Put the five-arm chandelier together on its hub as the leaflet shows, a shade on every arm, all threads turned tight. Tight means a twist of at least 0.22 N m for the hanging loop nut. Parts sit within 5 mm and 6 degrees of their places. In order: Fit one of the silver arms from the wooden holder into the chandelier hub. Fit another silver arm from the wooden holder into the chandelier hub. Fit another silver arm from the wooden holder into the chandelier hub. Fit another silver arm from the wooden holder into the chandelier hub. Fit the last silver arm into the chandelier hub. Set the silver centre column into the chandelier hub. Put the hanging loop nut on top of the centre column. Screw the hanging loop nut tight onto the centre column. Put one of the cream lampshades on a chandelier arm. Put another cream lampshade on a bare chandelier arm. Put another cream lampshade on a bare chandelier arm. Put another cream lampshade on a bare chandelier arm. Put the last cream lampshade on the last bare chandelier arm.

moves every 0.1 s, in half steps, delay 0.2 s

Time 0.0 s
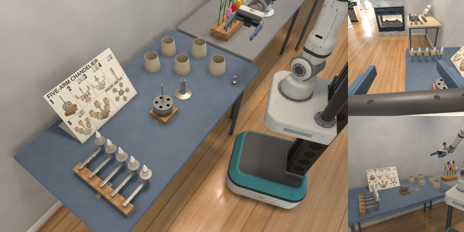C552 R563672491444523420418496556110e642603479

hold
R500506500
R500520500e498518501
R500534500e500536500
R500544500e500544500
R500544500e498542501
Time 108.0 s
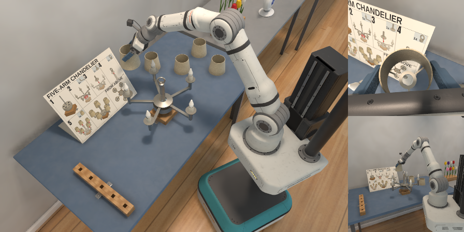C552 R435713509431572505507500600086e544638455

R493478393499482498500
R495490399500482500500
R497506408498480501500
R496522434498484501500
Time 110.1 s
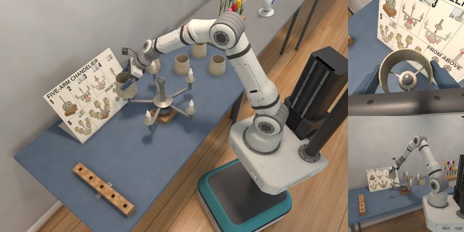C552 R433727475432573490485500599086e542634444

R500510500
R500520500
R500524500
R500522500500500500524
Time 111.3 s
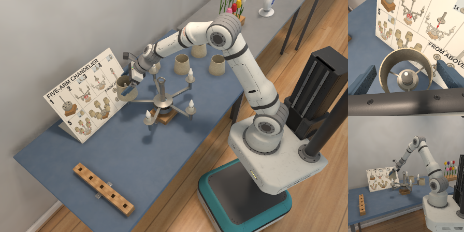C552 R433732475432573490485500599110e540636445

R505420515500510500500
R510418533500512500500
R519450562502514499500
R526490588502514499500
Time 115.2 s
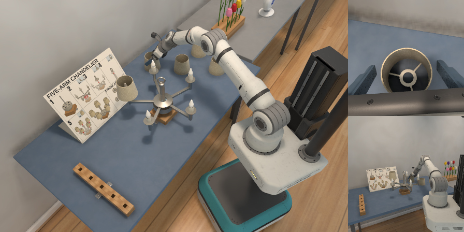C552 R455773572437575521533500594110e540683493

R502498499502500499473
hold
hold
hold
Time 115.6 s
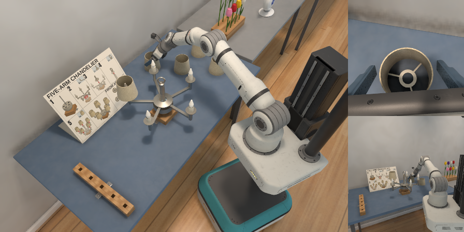C552 R455774572438575522533500594110e539684493

hold
hold
R500496500500500500495
R498474501
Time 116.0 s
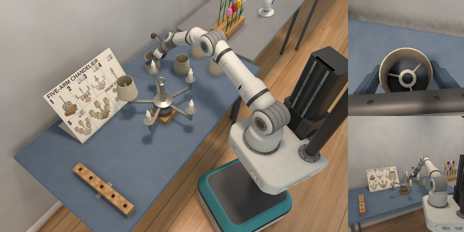C552 R455774572438575522533499594086e539684493

R499446498500496500500
R499420498500494500500
R499404498498492501500
R500394497498490501500
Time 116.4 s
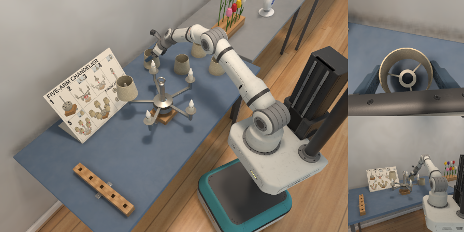C552 R455766572437575521531499595085e540681492

R502392493499488498500
R501392486500488500500
R499394474500488500500
R500400460500488500500
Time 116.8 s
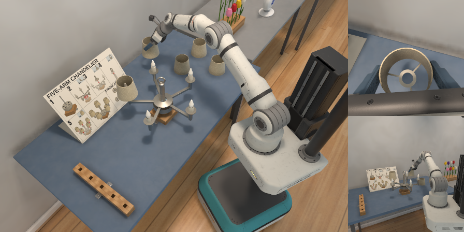C552 R455743571436575516524500597085e543672489

R501406446500488500500
R503418429500486500500
R504430415500486500500
R504444407500488500500
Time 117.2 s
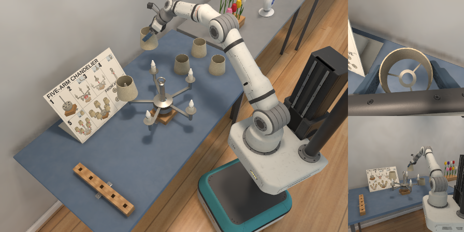C552 R455721561435575510515500599085e546659483

R505456401499488498500
R504466397499488498500
R504474394499488498500
R504476391498490501500
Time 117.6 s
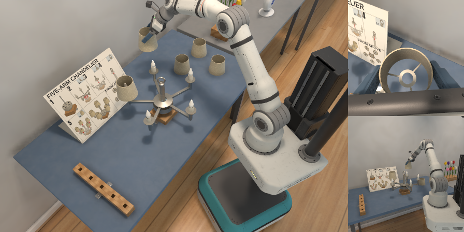C552 R456710540434575504506500600085e551643470

R505478393498490501500
R507478391499488498500
R505478393499488498500
R505478393500490500500
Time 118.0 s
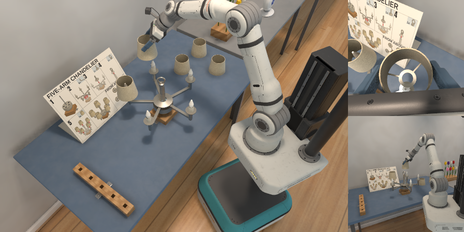C552 R458705516434575499498500600085e557631455

R505478393500490500500
R505476393500490500500
R505478393499488498500
R505478393499488498500
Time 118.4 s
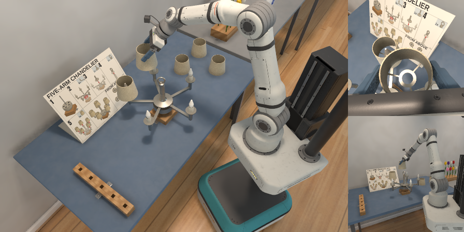C552 R459700493434575494490500600085e563624442

R505478393500490500500
R505480393498490501500
R507482391498488501500
R505492393499486498500
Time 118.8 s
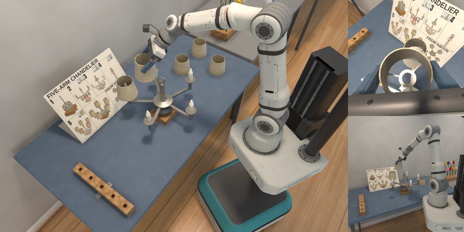C552 R461696469435575489483499598085e571619430

R505504393499486498500
R505524398500486500500
R507546410500486500500
R505568438498486501500
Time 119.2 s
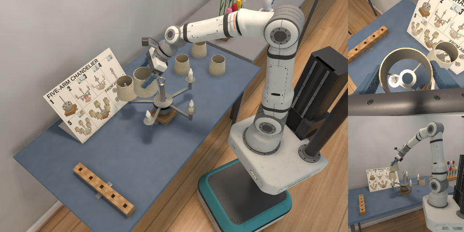C552 R462695445437575482473500596085e578616422

R501580465498488501500
R501570486500492500500
R502550496
R503526500
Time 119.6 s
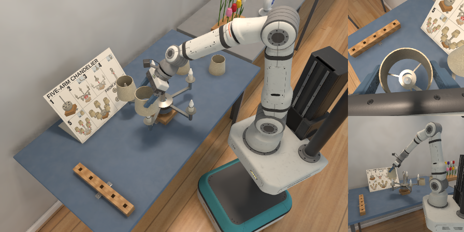C552 R463710433438575476464500593085e575617421

hold
hold
hold
R500514500
R500528500
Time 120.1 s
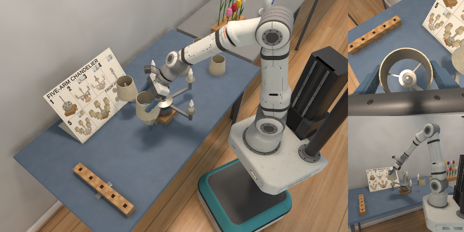C552 R464715433438575476463500593085e572618422

R499534498
R500532500502500499500
R502530499
R500526500
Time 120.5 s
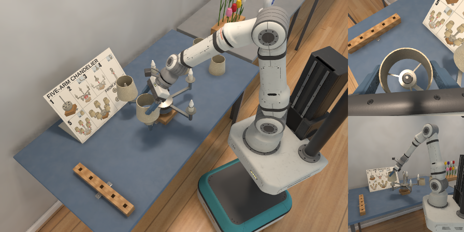C552 R463720433438575476464500593085e569619423

R500522500
R500518500
R500510500
hold
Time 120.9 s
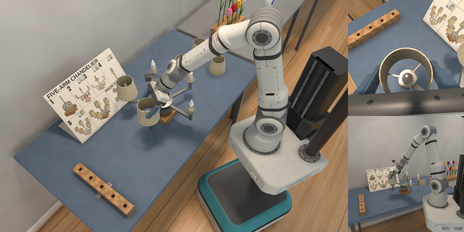C552 R464726433439576477464499593085e565620425

hold
hold
hold
R500510500
R500520500
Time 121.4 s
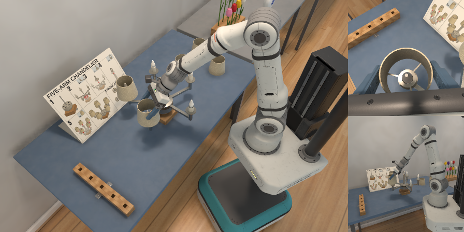C552 R464728433439576477464499593085e564620425

R500524500
R502522499500500500525
R503512500
R500504500
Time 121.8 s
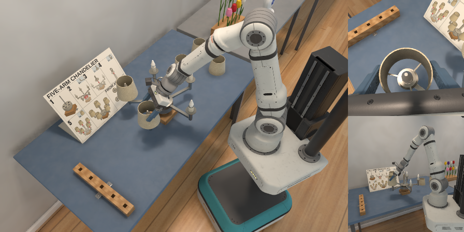C552 R464732433439576477464499593085e562621426

R500500500
hold
hold
R500494500
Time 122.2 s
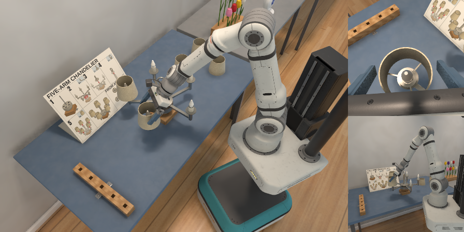C552 R464733433439576477464499593110e561621426

R500470503500504500500
R504444507500508500500
R514420520500512500500
R524412537500518500500
R540428558500520500500
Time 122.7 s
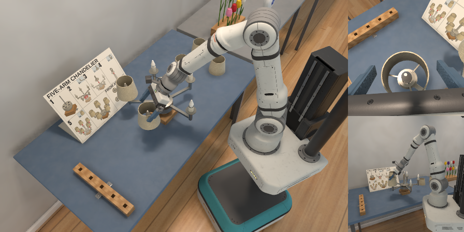C552 R464727434438576478466499594110e565620424

R552454576500520500500
R559484587500520500500
R561506587500518500500
R561520587500516500500
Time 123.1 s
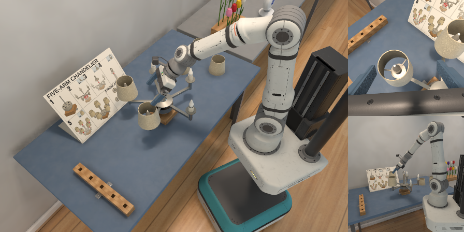C552 R472711446436575487480499598110e580616421

R561530587500514500500
R558534590500514500500
R556536589500514500500
R550536592500514500500
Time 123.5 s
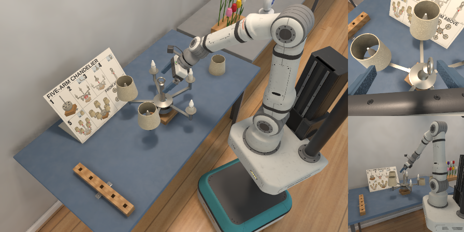C552 R485714465434575495492500600110e584616422

R547536594502514499500
R541534597502514499500
R537534598500514500500
R531536600500514500500
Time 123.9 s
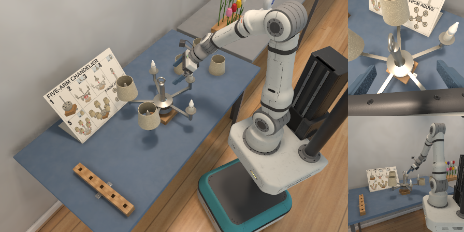C552 R496722485434575501502500600110e580617431

R526534601502514499500
R522534602502514499500
R518534603500514500500
R512534606500514500500
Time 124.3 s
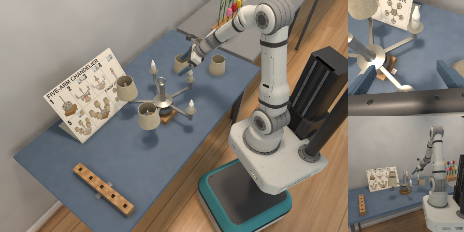C552 R503730507434575508512500599110e576621445

R508532604500514500500
R506534603500514500500
R506540603502514499500
R505546601502516499500
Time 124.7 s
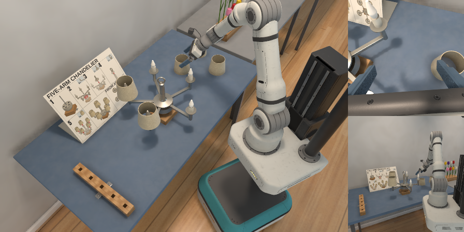C552 R506737530435575514522501598110e573629461

R505552595501516502500
R505562585501516502500
R504570573500516500500
R502566546502512499500
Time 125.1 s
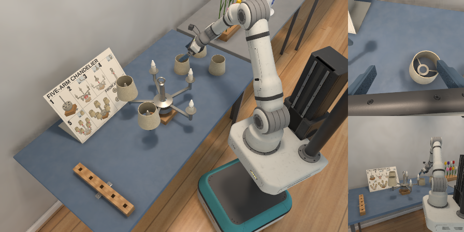C552 R507747552437575521533501595110e570640477

R500554521503508500500
R500528506501506502500
R498510501500502500500
R499500498
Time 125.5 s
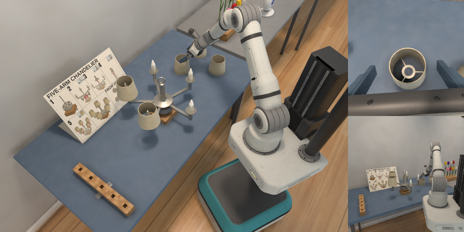C552 R508761563439575527541500591110e567651487

hold
R497502500
R488522505
R477542510
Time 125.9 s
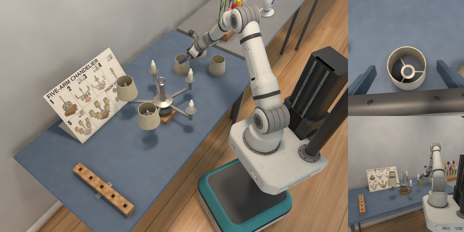C552 R507762563440575527542500591110e567652487

R474552512
R478546511
R487526506
hold
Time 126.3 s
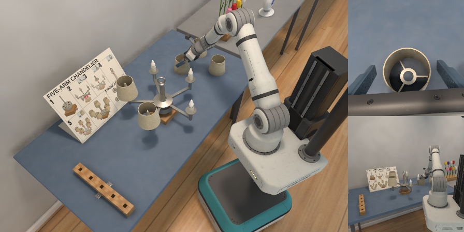C552 R503771565440575527541500591110e563658491

hold
R500500500500500500473
hold
hold
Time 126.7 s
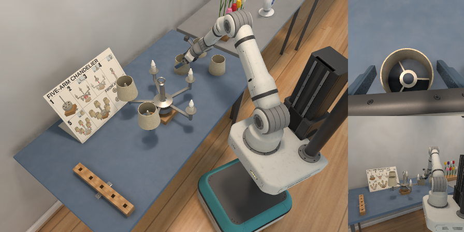C552 R502773566440575527542500591110e562661492

hold
hold
hold
R500494500500500500494
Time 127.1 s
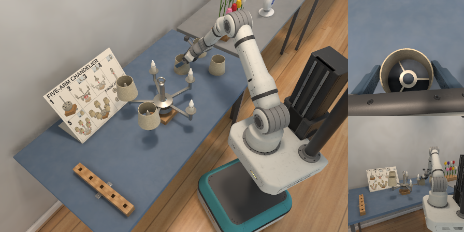C552 R502773566440575527542500591087e562661493

R500476500
R500452500501498502500
R500426497500496500500
R500406497500494500500
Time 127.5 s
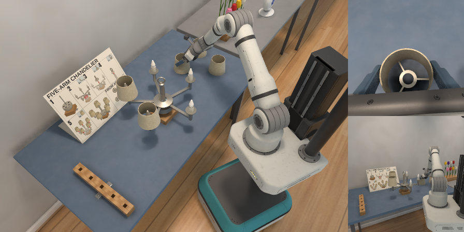C552 R501770566440575527541500591086e562659492

R499398498500492500500
R497398497500492500500
R490400488500492500500
R481404474500492500500
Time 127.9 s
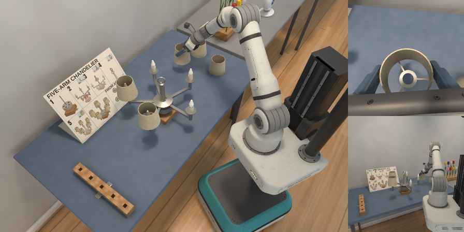C552 R501750565438575524537500593086e566649485

R466416458500492500500
R453428445500492500500
R446440433500492500500
R443450428500492500500
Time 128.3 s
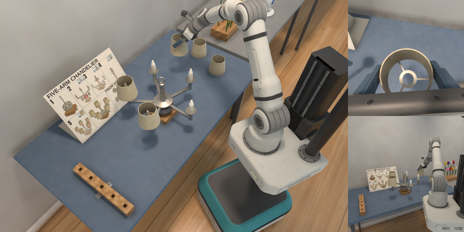C552 R496730558437575521531500595086e567640475

R440454427500492500500
R440454427500492500500
R440454427500492500500
R443454428498492501500
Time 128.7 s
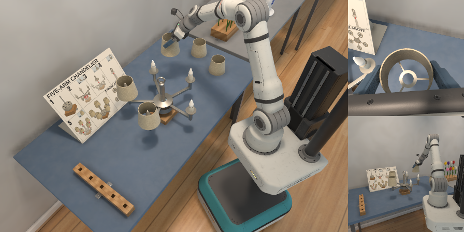C552 R484719543436575518526499597086e565633464

R440454427498492501500
R442460429500492500500
R448488434500492500500
R459516449500492500500
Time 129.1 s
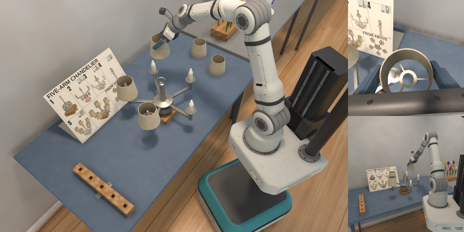C552 R471709526435575514520500598086e563628454

R477534473
R492538491
R502524499
R500508500500498500500
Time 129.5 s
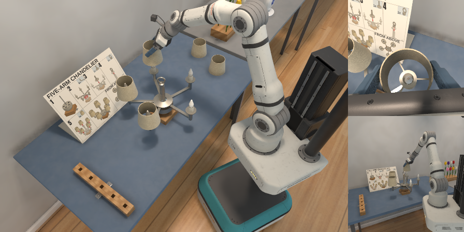C552 R464713517435575511516500599086e560628450

hold
hold
hold
hold
R501512502
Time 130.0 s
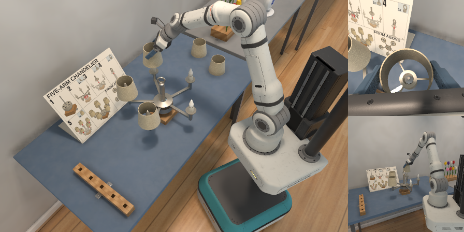C552 R464715517435575510515500599086e559629451

R500526503499500498500
R500534503
R498532501
R500530500
